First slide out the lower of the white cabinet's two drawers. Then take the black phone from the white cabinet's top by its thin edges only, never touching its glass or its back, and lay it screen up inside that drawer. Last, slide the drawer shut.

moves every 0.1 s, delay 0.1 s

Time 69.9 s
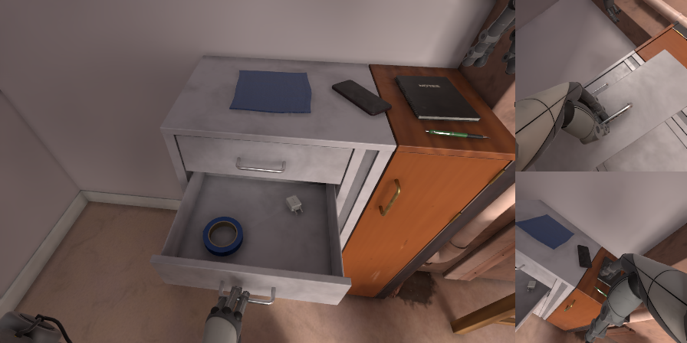C547 R587544337500600500511500599104t509490633i526612635m507613635r488548601e650532271 L494655295518559578487581442005t517459634i525437635m507438635r489453560e400632267

Rr501495471 Lt499485495
Lt499485495
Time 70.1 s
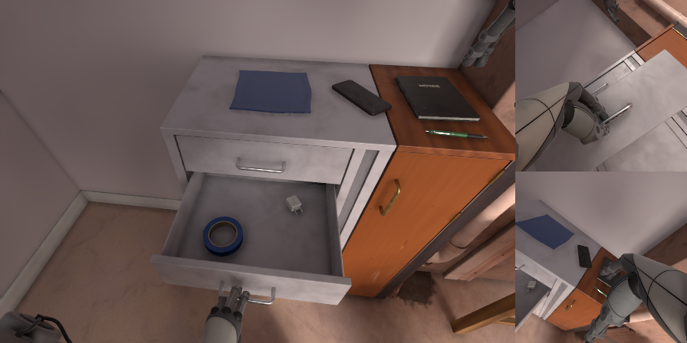C547 R587544337500600500511500599104t509490633i526612635m507613635r489543573e650532271 L494655295518559578487581442005t517459634i525437635m507438635r489453560e400632267

Lt499485495
R496502506500503500500 Lt499485494
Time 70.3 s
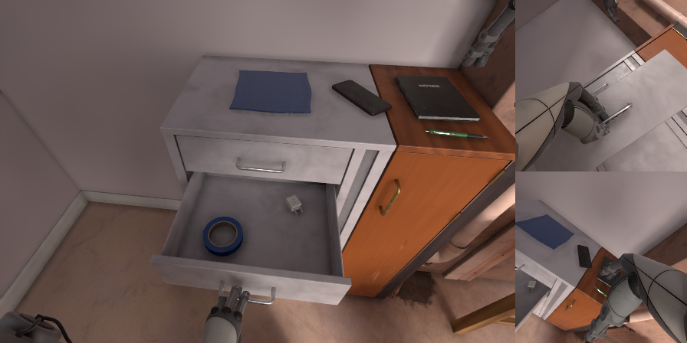C547 R587544337500600500511500599104t509490633i526612635m507613635r489543572e650532271 L494655295518559579487581442005t517459634i525437635m507438635r489453560e400632267

R494508518500508500500 Lt498485494
R492515533500512499500 Lt498485494
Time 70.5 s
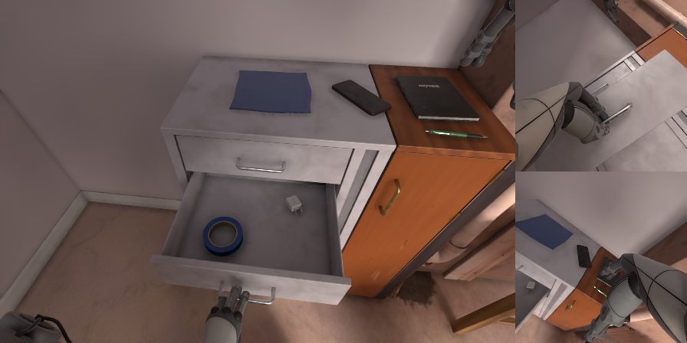C547 R587545339500600500514500599104t509490633i526612635m507613635r489543572e650532272 L494655295518559579487581442005t517459634i525437635m507438635r489453560e400632267

R491521543501516499500e483498531 Lt498485494
R491524549501517500500 Lt498485494
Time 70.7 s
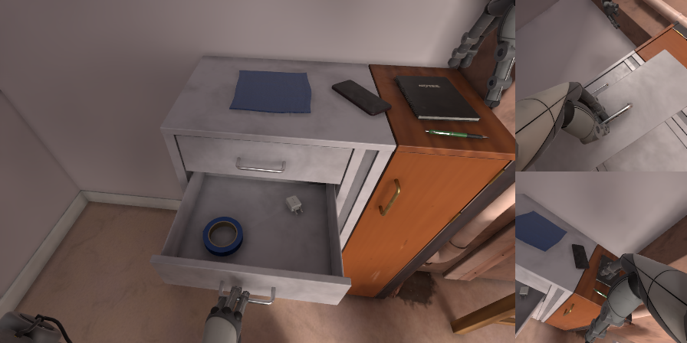C547 R585549347500600499524501597104t509490633i526612635m507613635r489543572e647533278 L494655295518559579487581442005t517459634i525437635m507438635r489453560e400632267

R493524549501518500500 Lt498485495
R493526550501518500500 Lt498485495
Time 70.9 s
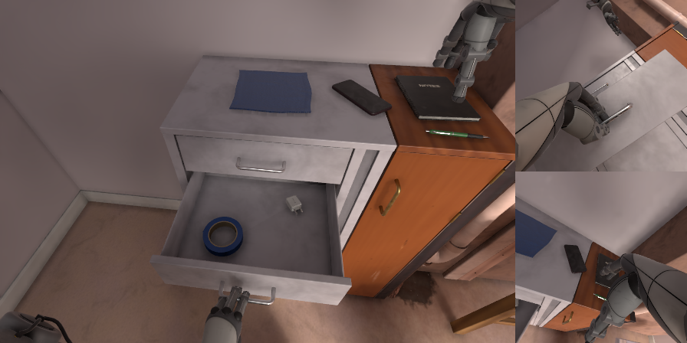C547 R584554357500600499536501593104t509490633i526612635m507613635r489543572e643533284 L495655295518559579487581442005t517459634i525437635m507438635r489453560e400632267

R493526550502518499500 Lt498485495
R493525550502518499500 Lt498485494
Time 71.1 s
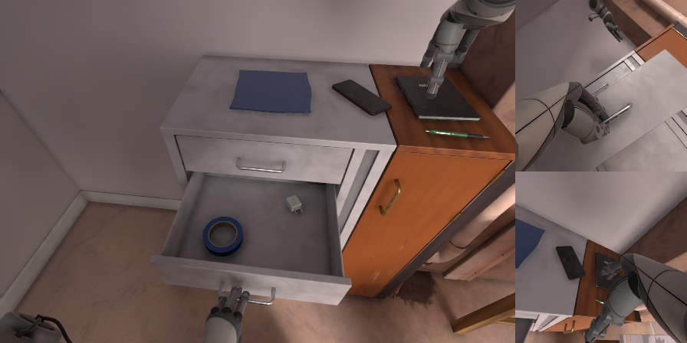C547 R582561370499600499550501586104t509490633i526612635m507613635r489543572e634536296 L494655294518559579487581442005t517459634i525437635m507438635r489453560e400632266

R492525550502518499500 Lt498485494
R492526550502518499500 Lt498485494
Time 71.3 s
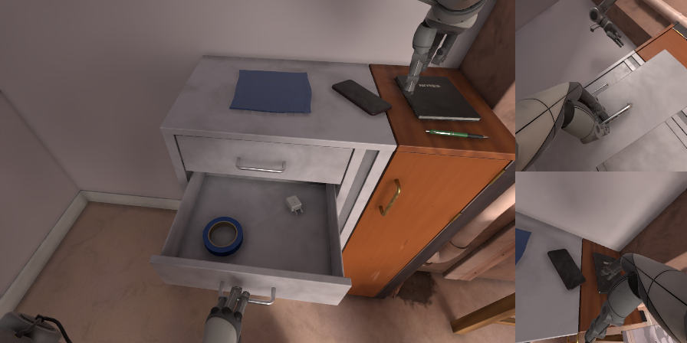C547 R581566381499600499561501579104t509490633i526612635m507613635r489543572e627538303 L495655294518559579487581442005t517459634i525437635m507438635r489453560e400632266

R492526550502518498500 Lt498485495
R492526549501518498500e453501534 Lt497485495
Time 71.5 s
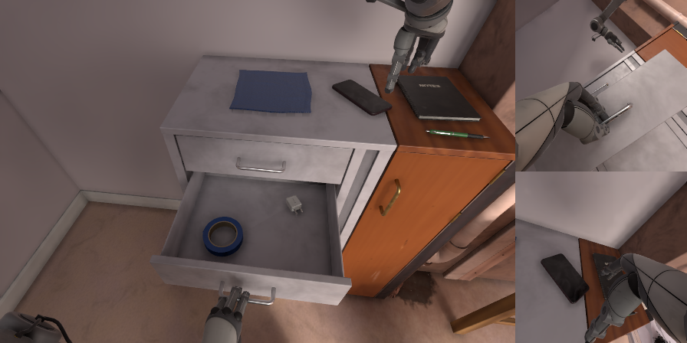C547 R580572392500600499571500571104t509490633i526612635m507613635r489543572e619539310 L495655294518559579487581442005t517459634i525437635m507438635r489453560e400632266

R492526549501518498500 Lt497485495
R493529544502516498500 Lt497485494
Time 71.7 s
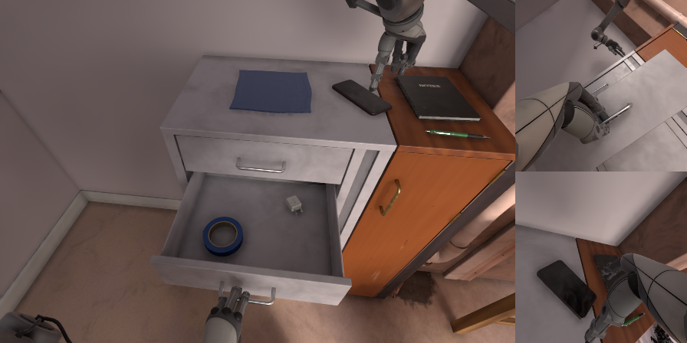C547 R579576399501600499577500563104t509490633i526612635m507613635r489543572e614539313 L495655294518559579487581442005t517459634i525437635m507439635r489453560e400632266

R494533537502514498500 Lt497485494
R496529523501509498500 Lt497485494
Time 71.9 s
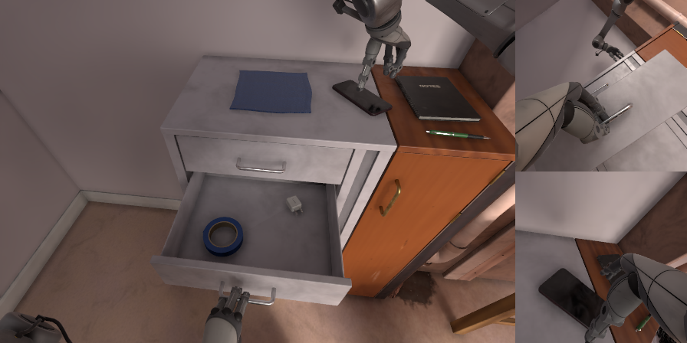C547 R577585410502600498585499552104t509490633i526612635m507613635r489543572e598541321 L495655294518559579487581442005t517459634i525437635m507438635r489453560e401632266

R497519510501504499500 Lt497485495
R500509501 Lt497485495
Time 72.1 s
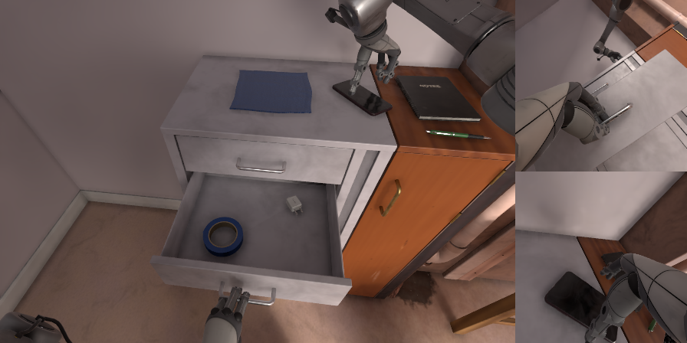C547 R577589412502600498587499549104t509490633i526612635m507613635r489543572e595542322 L495655294518559578487581442005t517459634i525437635m507439635r489453560e401632266

Lt497485495
Lt497485494
